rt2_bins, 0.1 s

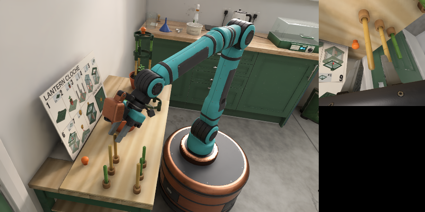R 469 492 152, 41 49 -77, -77 64 0, 36. Camera 282 994 675, 7 -81 -58, -98 -15 10

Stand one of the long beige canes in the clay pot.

0 128 128 127 128 128 128 173
